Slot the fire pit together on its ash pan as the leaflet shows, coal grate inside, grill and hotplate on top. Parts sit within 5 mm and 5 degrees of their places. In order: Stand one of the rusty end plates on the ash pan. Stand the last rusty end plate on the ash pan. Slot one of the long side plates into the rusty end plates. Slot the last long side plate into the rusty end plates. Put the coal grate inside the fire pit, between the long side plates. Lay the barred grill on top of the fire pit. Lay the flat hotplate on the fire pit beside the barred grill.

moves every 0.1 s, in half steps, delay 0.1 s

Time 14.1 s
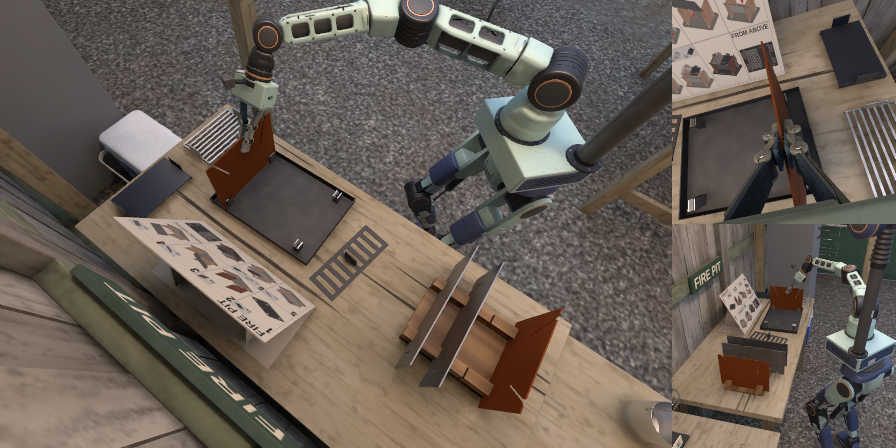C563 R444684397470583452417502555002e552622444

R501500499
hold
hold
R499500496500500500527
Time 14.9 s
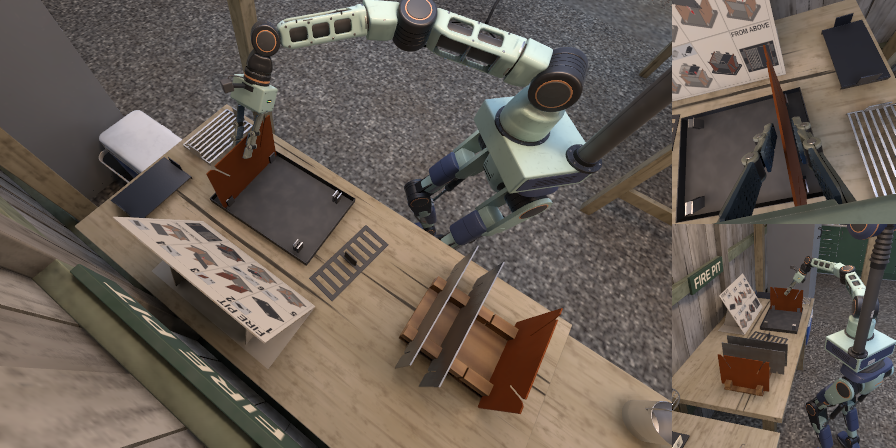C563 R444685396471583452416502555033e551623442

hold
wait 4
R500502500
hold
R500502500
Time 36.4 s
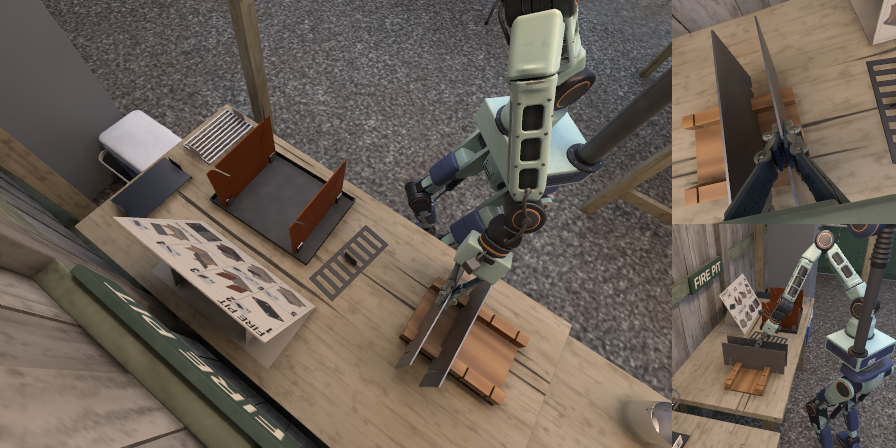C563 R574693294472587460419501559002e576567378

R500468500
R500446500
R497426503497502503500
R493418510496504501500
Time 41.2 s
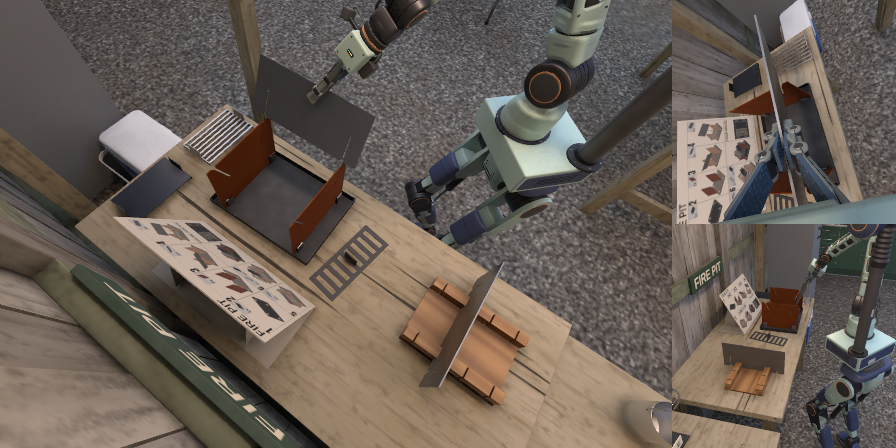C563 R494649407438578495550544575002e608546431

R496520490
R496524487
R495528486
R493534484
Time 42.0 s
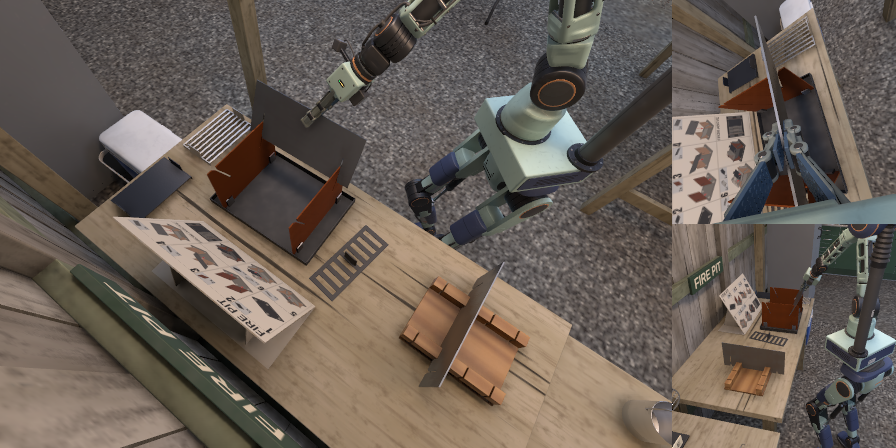C563 R490665401438578494549545575002e596548420

R488542484
R489540486
R486540483
R486538483
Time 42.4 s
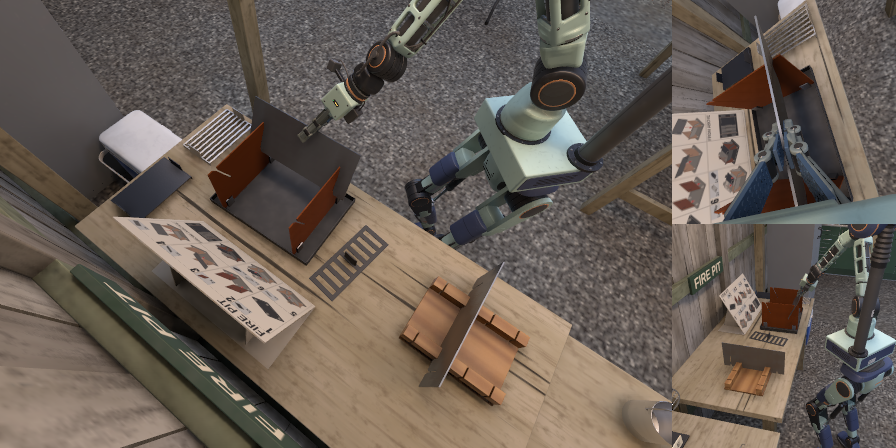C563 R488675398438579495550544575002e586554423

R488538481
R486538483
R488534484
R490526487
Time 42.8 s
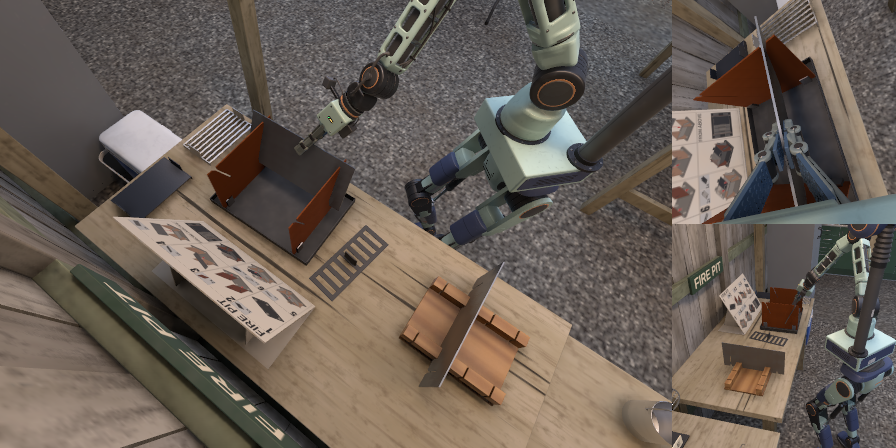C563 R485684394438578495550544575002e578561428

R490518490
R492514491e484522515
R492510494e487520515
R497504494e493512513
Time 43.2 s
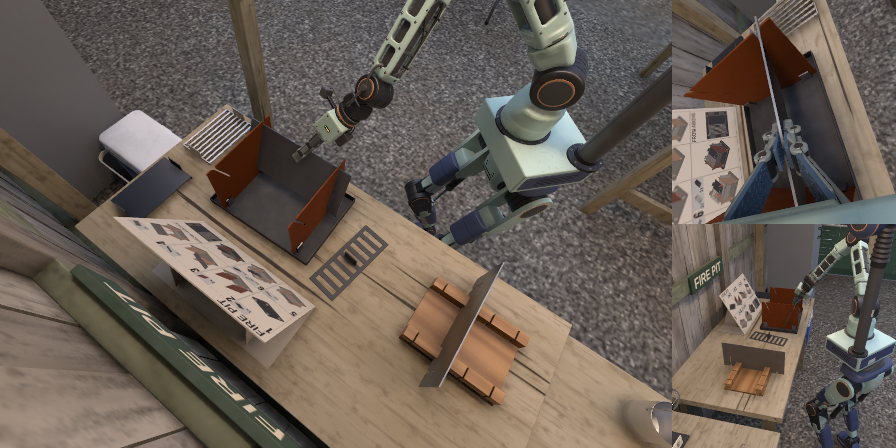C563 R483689393438579495550544574002e573567430

R496500496e496508507
Re496508507
hold
hold
R497498497499500501527
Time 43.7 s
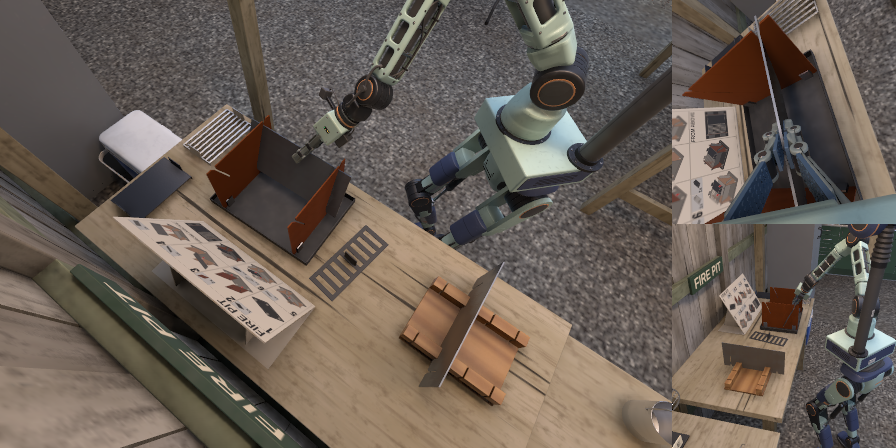C563 R483689392438579495550544574002e572568431

R499498499500500500500
R500498500
hold
R507492504
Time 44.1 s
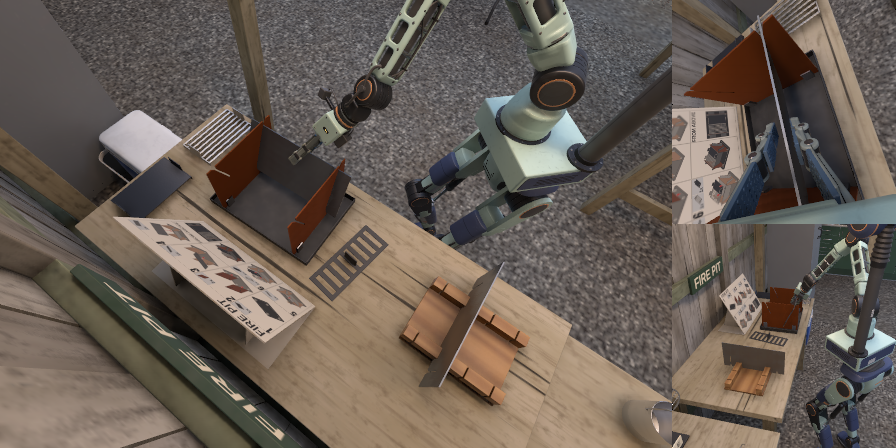C563 R483689392438579495550544575028e572567430

R511482506
R520466509
R525450512
R534436515
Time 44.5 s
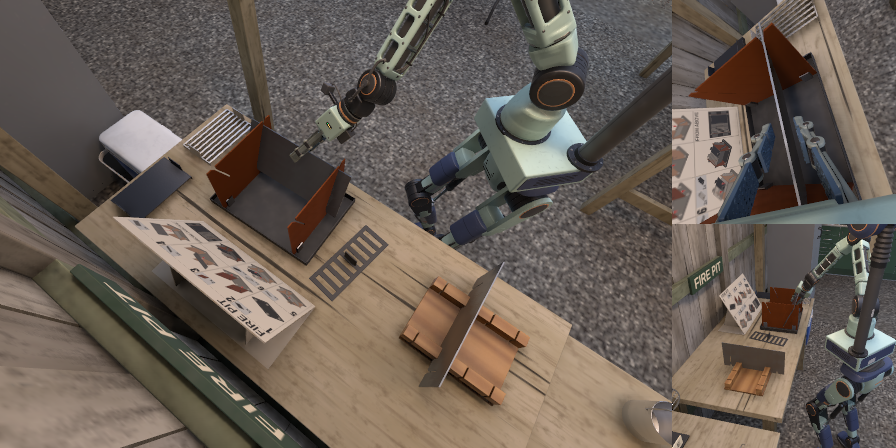C563 R485685393438578495550544574033e576564430

R536430515
R535430516
R534436515
R524454510
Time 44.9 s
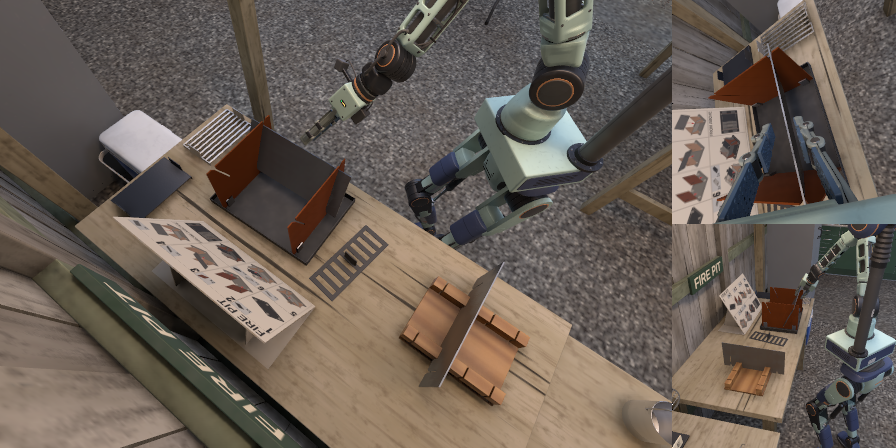C563 R493670397438578495550544575033e591551424

R514470506
R506488503
hold
hold
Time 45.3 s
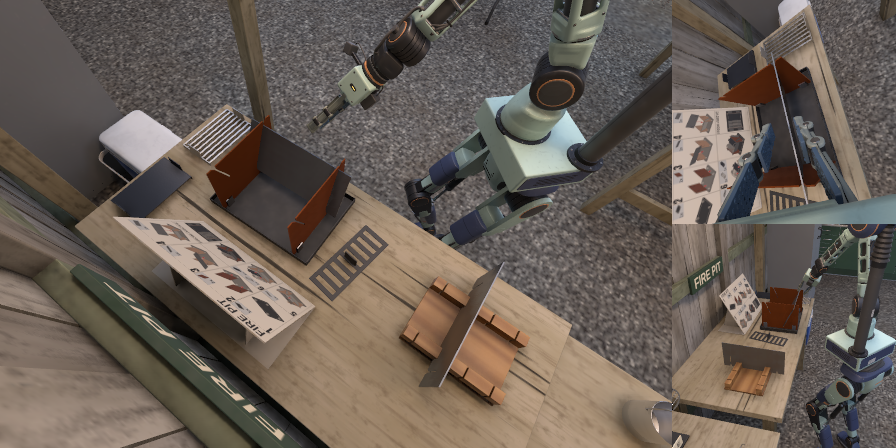C563 R497662398438578495550544575033e600546419

hold
hold
B501499503
B504497511
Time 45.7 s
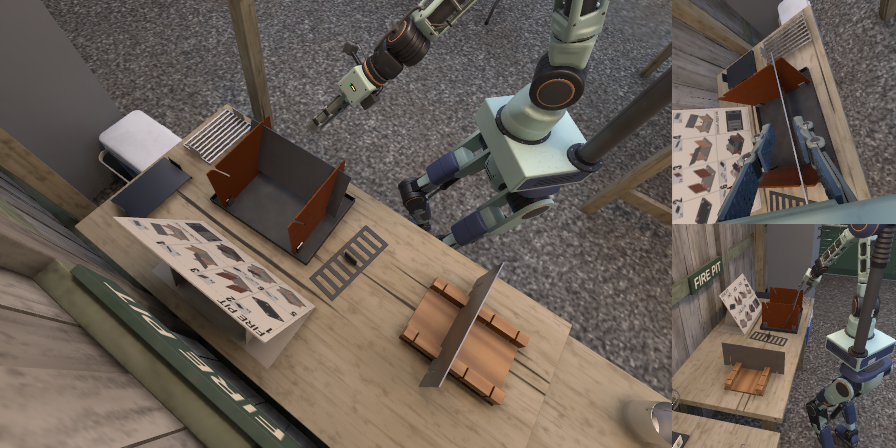C563 R497662398438579495550544575033e600546420

B509494522
B514491534
B519488545
B523485555
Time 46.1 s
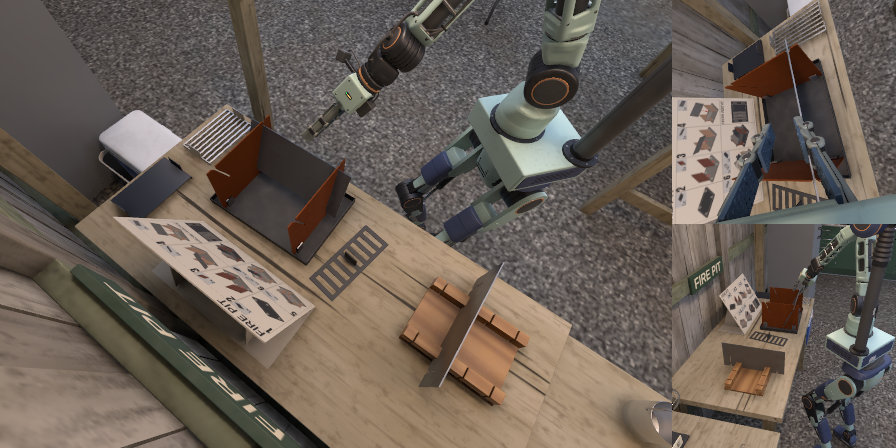C563 R493662389439578490544544578033e596546419

B526483562
B529482569
B530482573
B531481576
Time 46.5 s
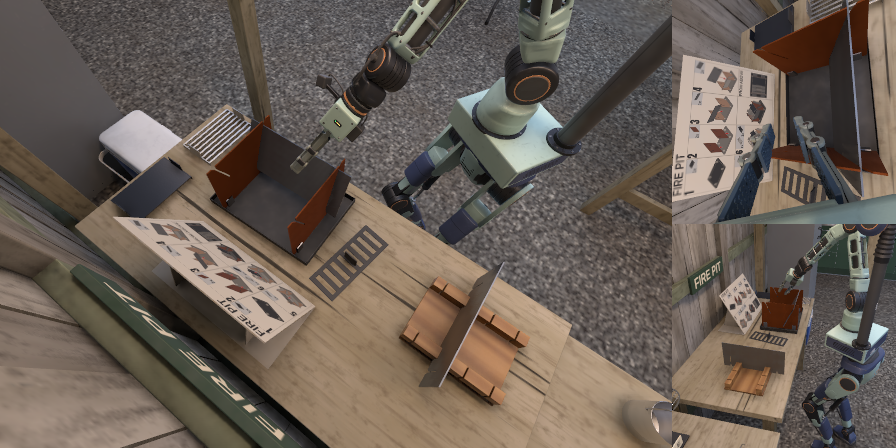C563 R487662365442579478527544585033e582546414

B532481576
B532481575
B530482572
B527483566
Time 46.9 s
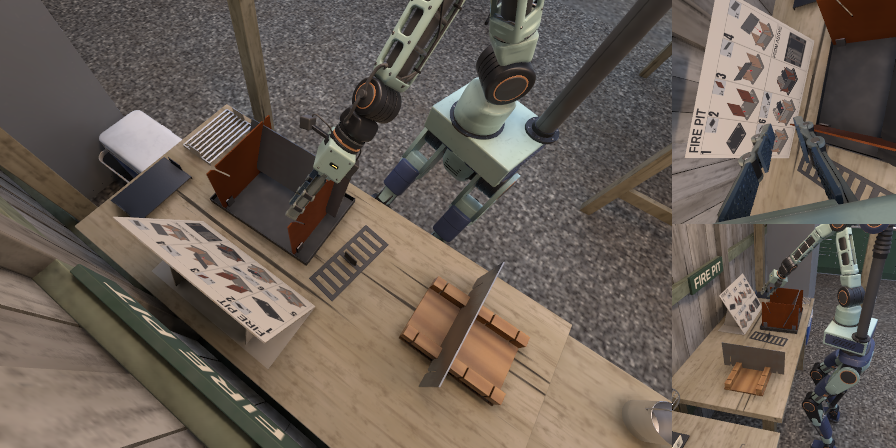C563 R486663335449579466507544590033e567546405

B525484560
B521486552
B517489542
B513492532
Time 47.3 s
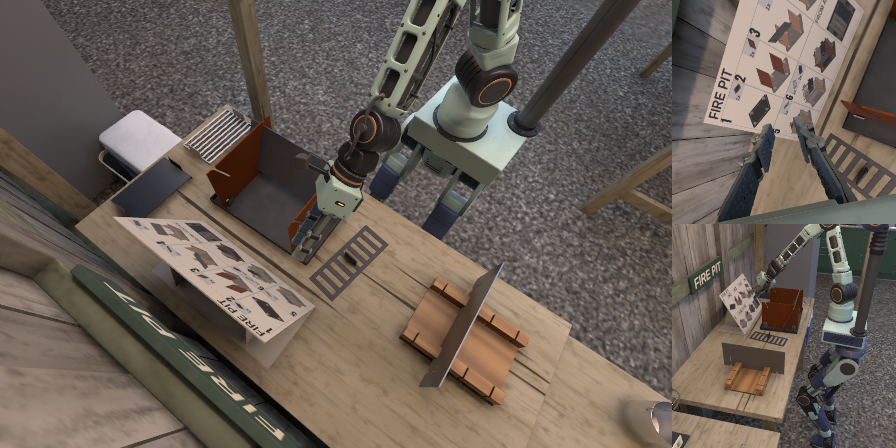C563 R489663313455579457491544589033e557546396

B508495521
B503497509
hold
hold
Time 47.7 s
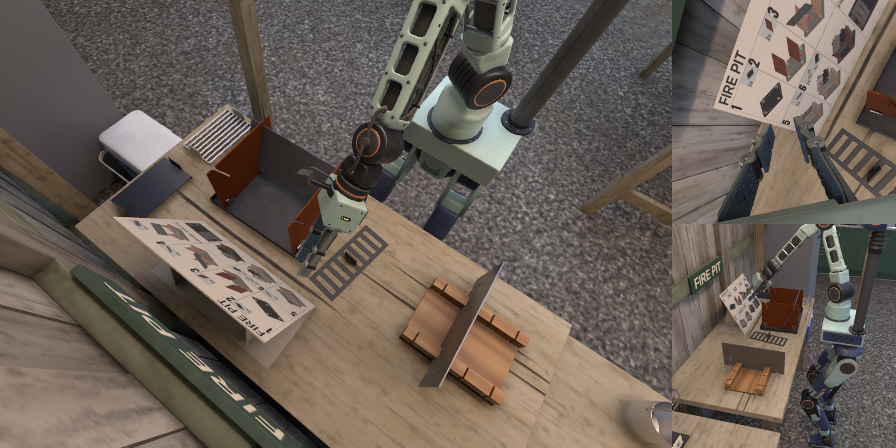C563 R492662306458579455487544589033e554546392

hold
hold
R501500499
R507500493501498501500
R522500482501494501500
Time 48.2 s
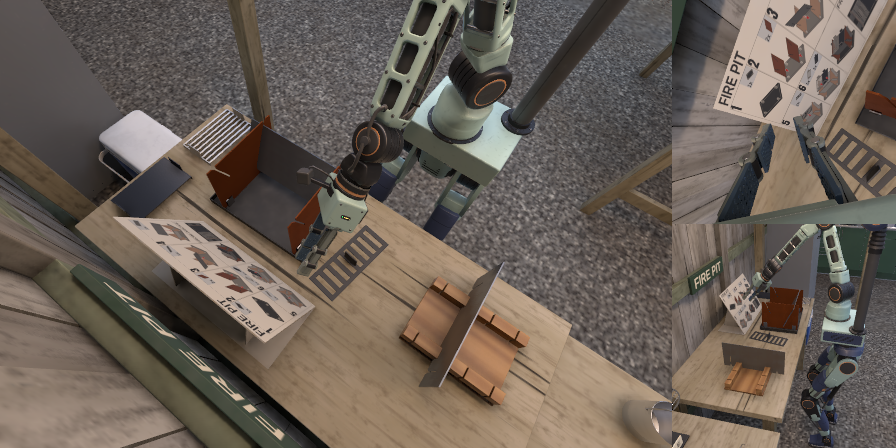C563 R492662307458579455487544589033e554546392

R539498471504492502500
R556496463507488504500
R572496453508484506500e525496476
R589498448508480506500e530496474
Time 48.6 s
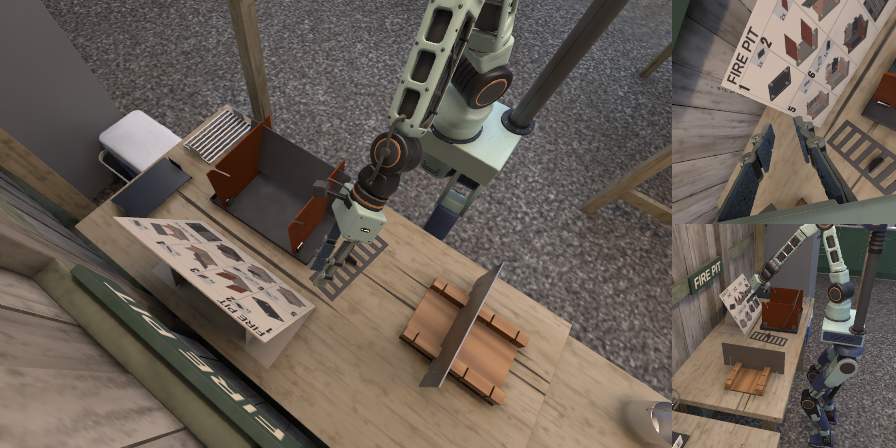C563 R502662300459579455478540589033e556546390

R606498446510478507500e532496475
R617498451511476509500e533496477
R628498457513472507500e537494478
R639498463514470509500e540494481
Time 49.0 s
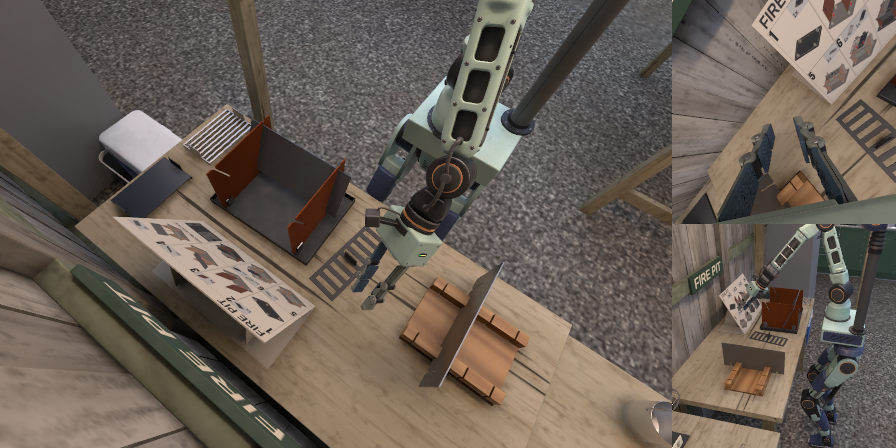C563 R526661289463581454461531587033e563545384

R645498475514470509500e543496484
R645498486514470509500e541496488
R640498499514470509500e541496491
R630500508514472509500e538496494
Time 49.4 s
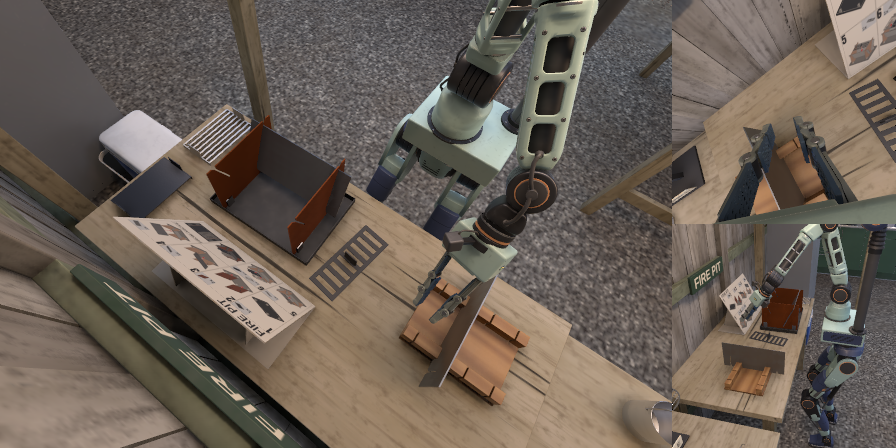C563 R557661284467583455440518578033e572544381

R623500515513474507500e535496496
R610500522513476507500e533496499
R593500525510478507500e528498503
R576500524508482506500e523498503
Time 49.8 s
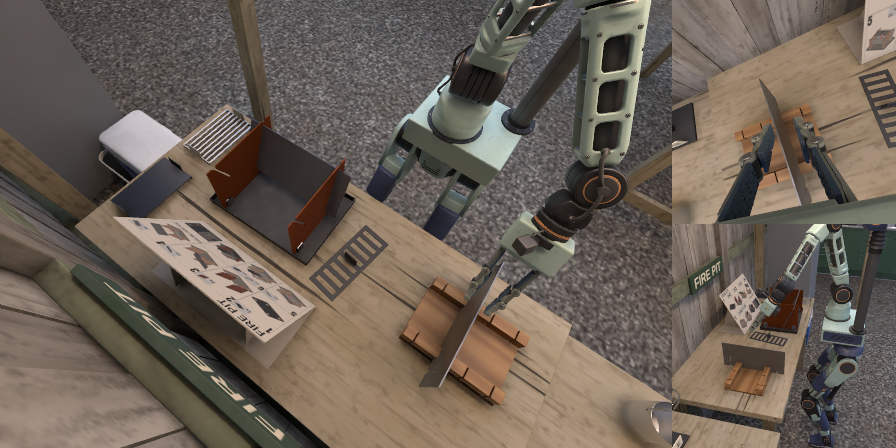C563 R583661289469585457425506566033e580543380

R559500521507486504500e517498503
R541500516506490503500e511500503
R522500509504494502500
hold
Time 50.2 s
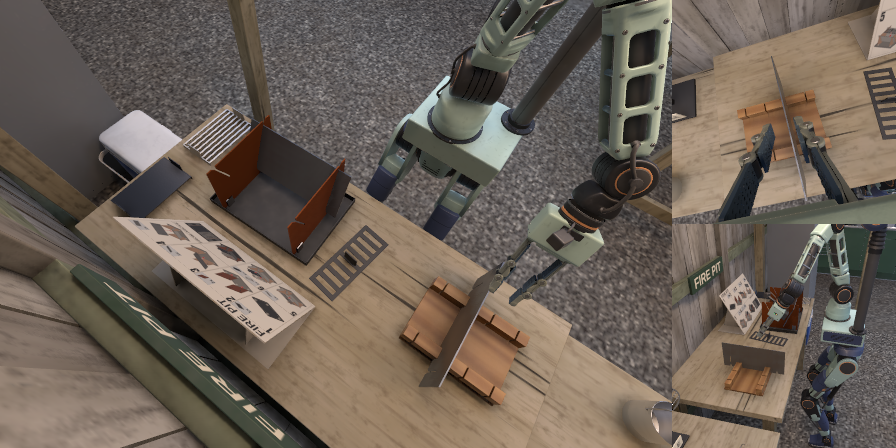C563 R595661293470586458419501558033e584543381

hold
hold
R500500500
R500502500
R499512501
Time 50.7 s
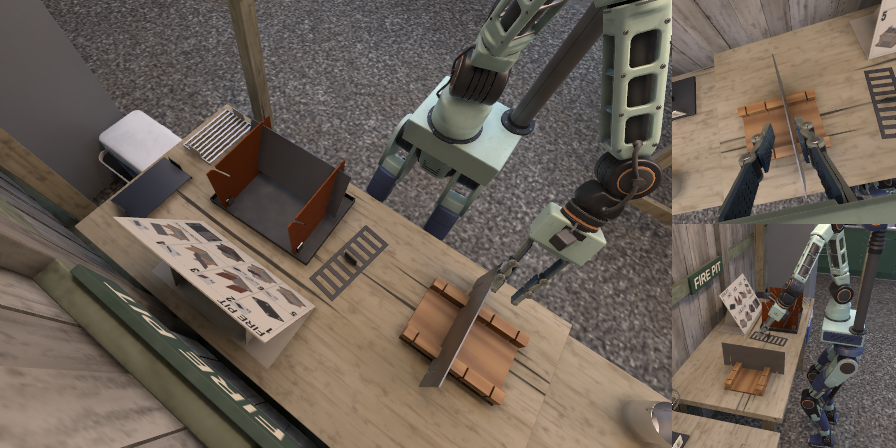C563 R595661293471586458419501558033e584543381

R499524501
R499542501
R497560500
R494568494
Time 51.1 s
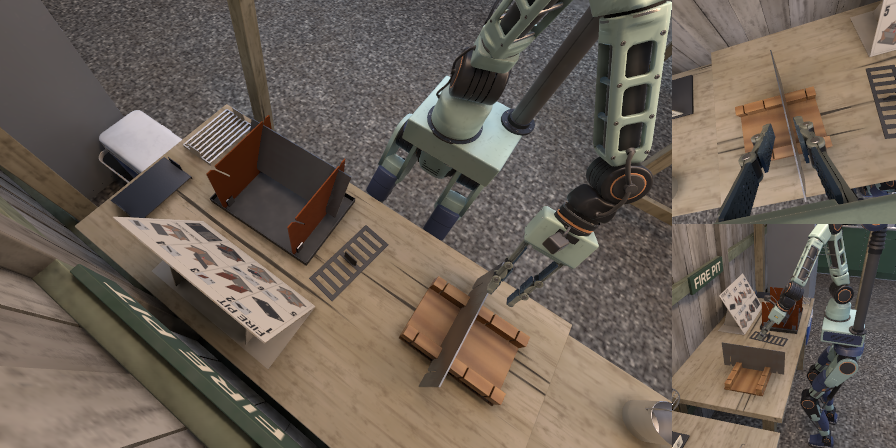C563 R595666293471586458419500558033e584544377

R490568487
R485562481500502500500
R482556476
R481552474
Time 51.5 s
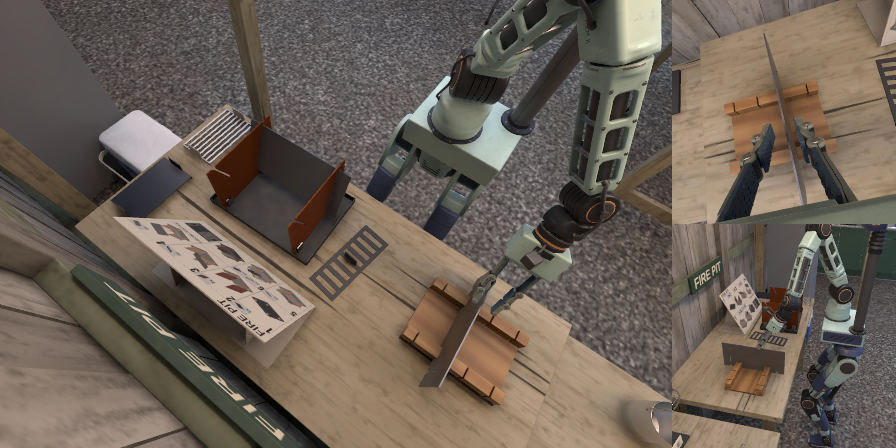C563 R592681291470586458419500559033e583550363

R483548477
R486538483
R489528486
R492516491
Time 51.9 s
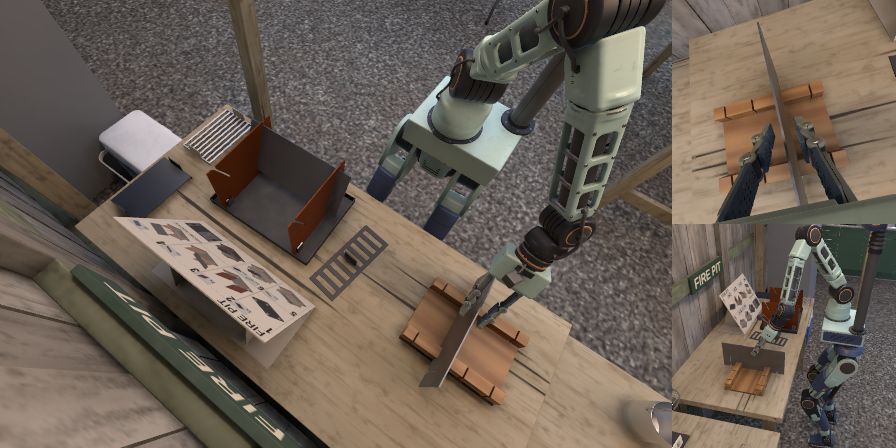C563 R589691286470586459419500559033e582557353

R496508496
hold
hold
hold
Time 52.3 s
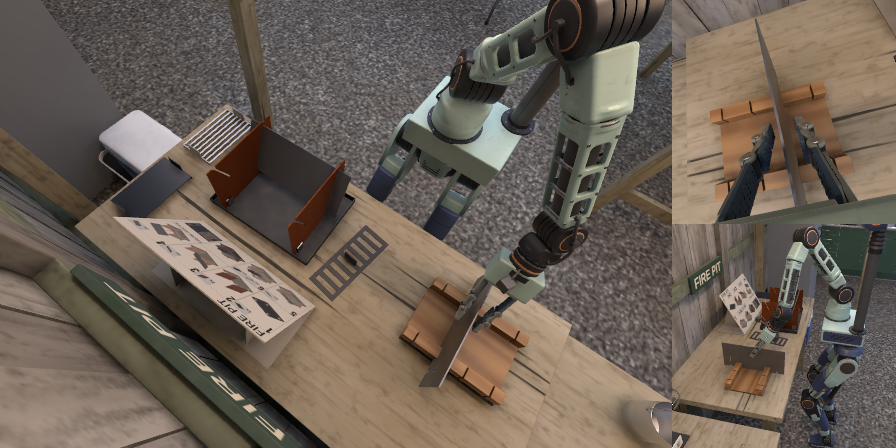C563 R588694284470586458419501559033e581559350

R500500500500500500467
hold
hold
hold
hold
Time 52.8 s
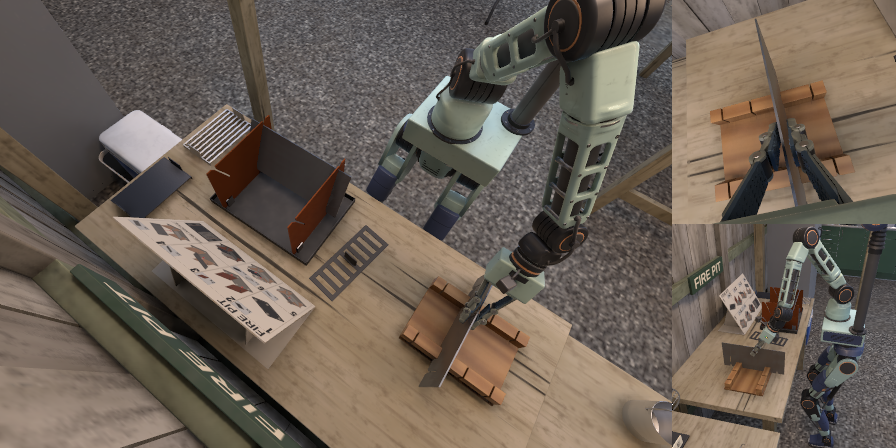C563 R588694284470586458419501559006e581559351

hold
hold
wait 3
R500494500
R500486500
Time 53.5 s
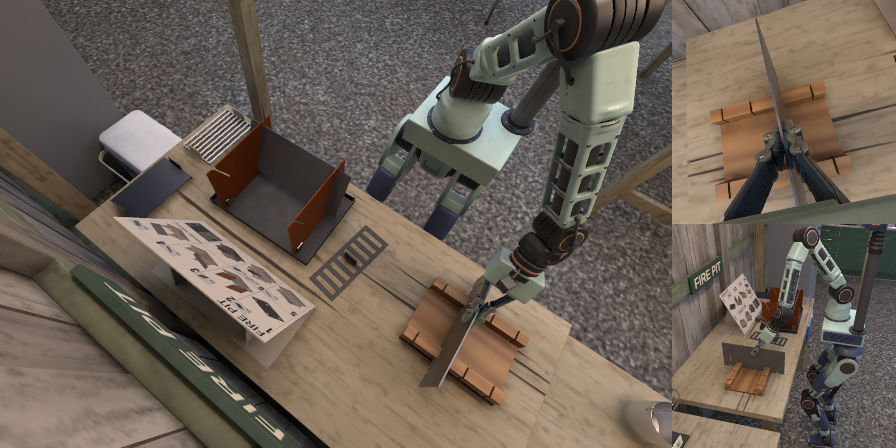C563 R588694284470586458419501559002e581559351

R501468499
R499448499
R496430501
R490414507499504501500
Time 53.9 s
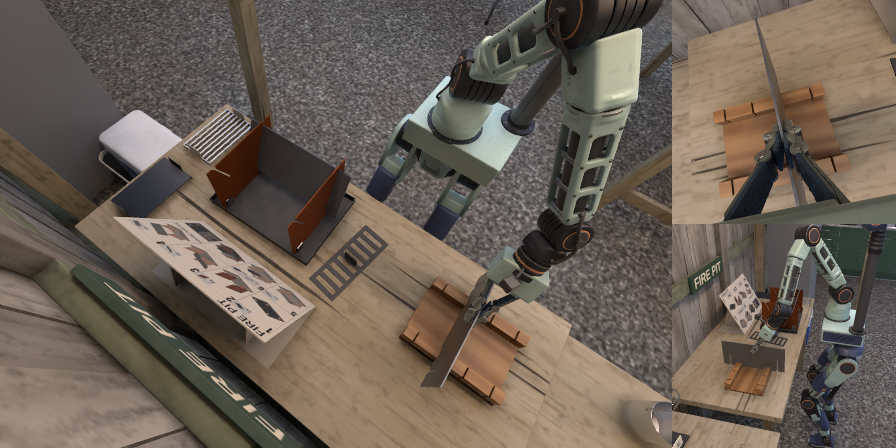C563 R588689284471587460419500559002e581556355

R476412512500508503500
R460424516498512504500
R439440523498518507500
R426450530503524509500
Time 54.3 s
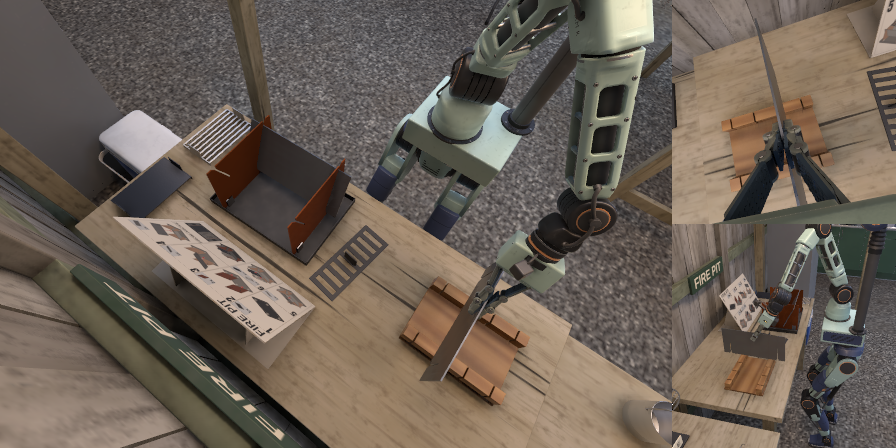C563 R583673287468587462422499563002e580548368

R419458534504526507500
R413460534504528507500
R413462536504528507500
R414462535504526507500
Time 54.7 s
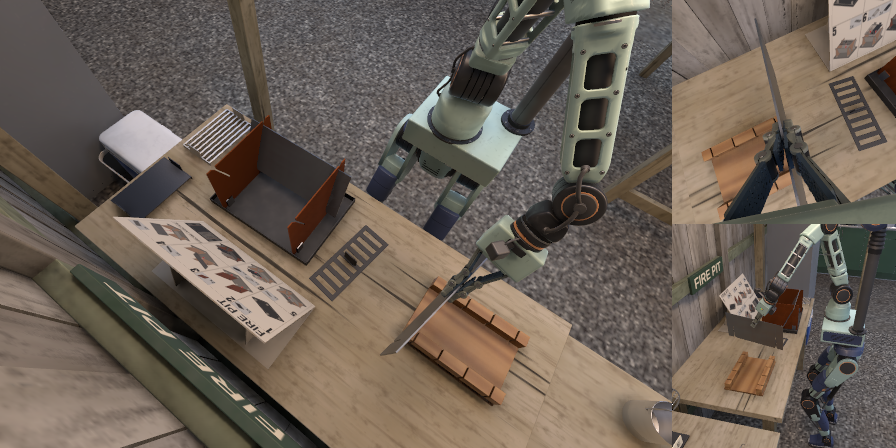C563 R565664293458587473436493577002e579545376

R414462535506526506500
R414460535506528506500
R416462536506528506500
R417462535507526507500
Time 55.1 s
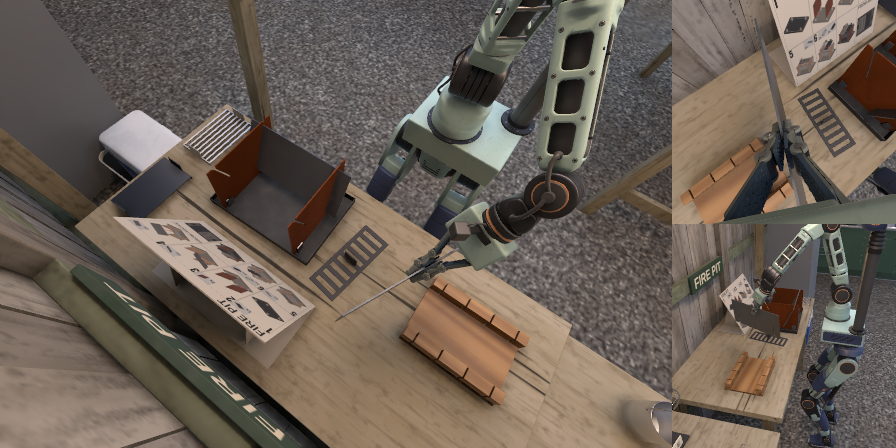C563 R546657301452587487454488588002e577543380

R417462535507526507500
R416462534506526506500e477502500
R416464536507526504500
R413464536507526504500
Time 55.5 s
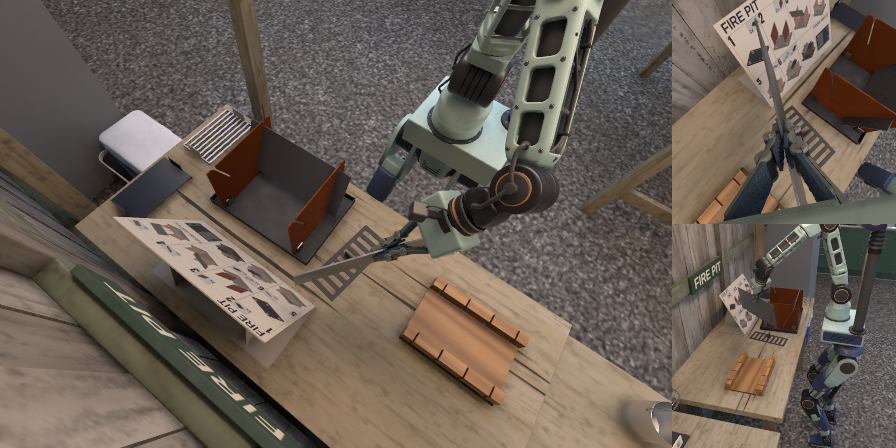C563 R527650308448585502473481594002e573544381

R414470535507526504500
R413474536507528504500
R410482539508528503500
R407488539508528503500
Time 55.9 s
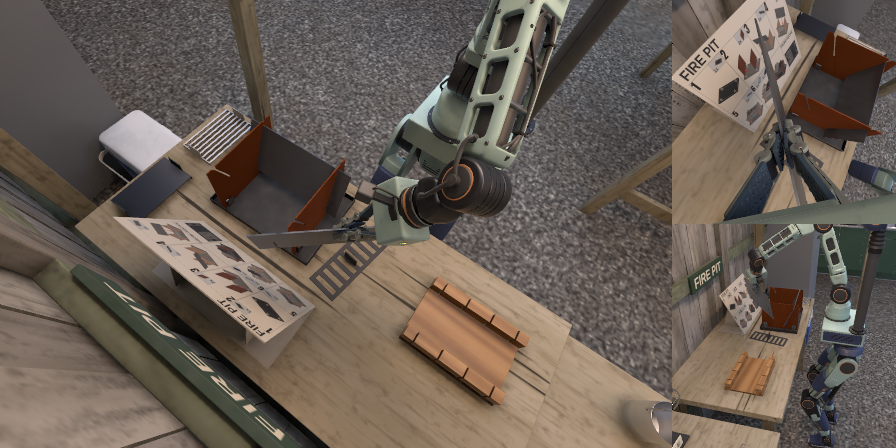C563 R507645316450584518494476597002e567546378

R407494539508530503500
R409496538510530502500
R407494539510528502500
R406494538510528502500
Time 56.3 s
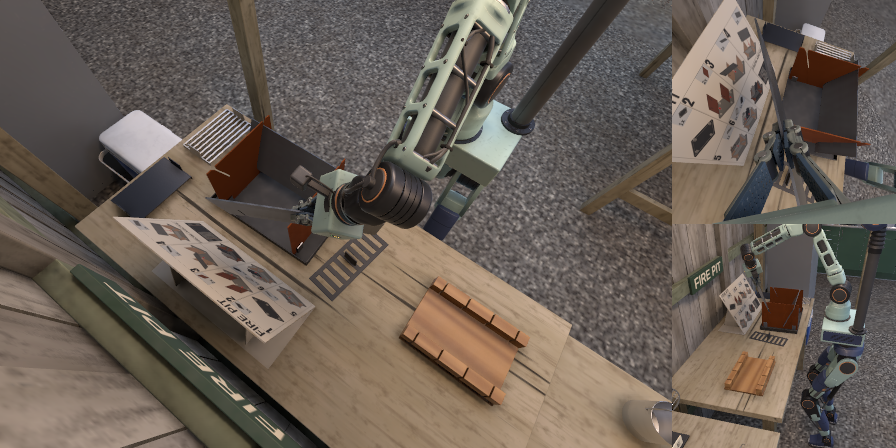C563 R486645324457583535516469594002e556552371

R407494539510528502500
R407496536508528500500e430560473
R413496536507526502500
R420498535507524502500
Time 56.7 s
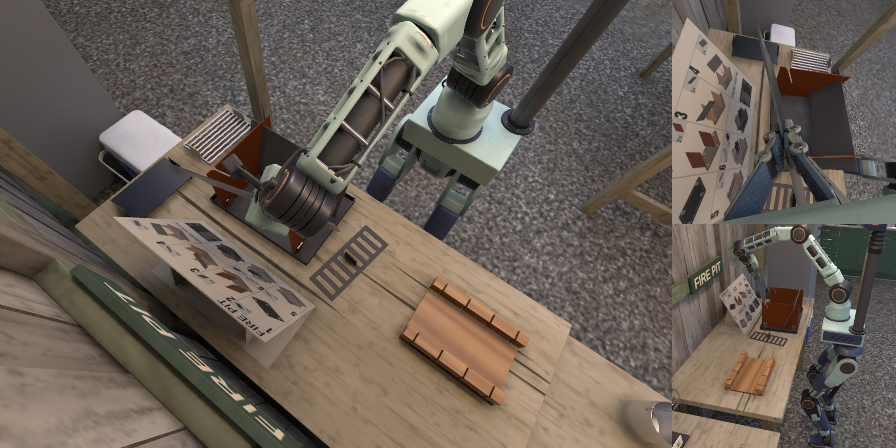C563 R465645333468581549536462585002e541564364

R437500527507520502500
R457500519506512503500
R477498514503506503500
R491496508503504500500
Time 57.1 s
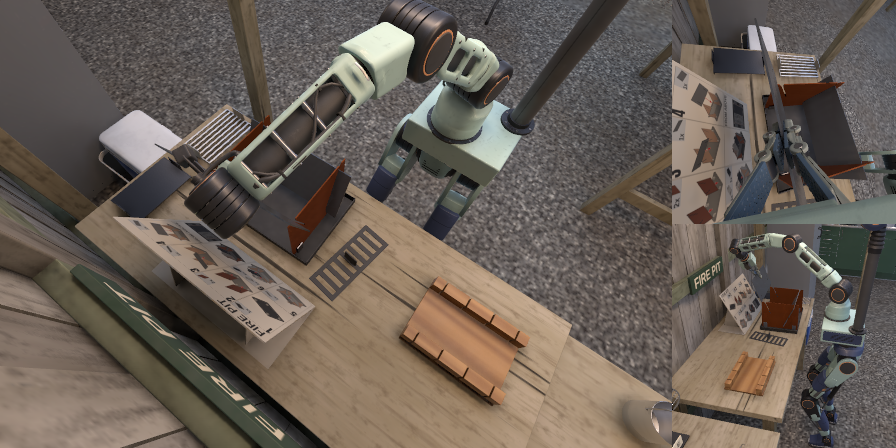C563 R451647339477579557548459577002e530577360

R499496501503502500500
hold
hold
hold
